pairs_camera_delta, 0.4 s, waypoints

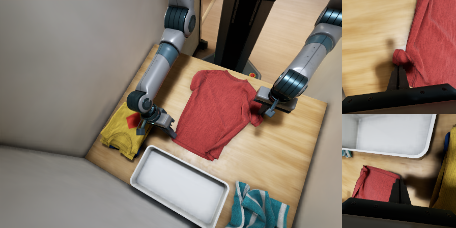R 8 95 809, 45 52 72, -77 -19 61, 2. L 399 -7 794, 13 33 94, -88 -39 26, 3. Camera 812, -12 -32 -94

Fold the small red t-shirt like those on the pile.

R: position x=+0 y=+0 z=+0 rotation rx=-0.1 ry=+0.1 rz=+0.0 grip=-2 | L: position x=-18 y=-19 z=-32 rotation rx=-1.5 ry=+3.6 rz=-1.1 grip=-1
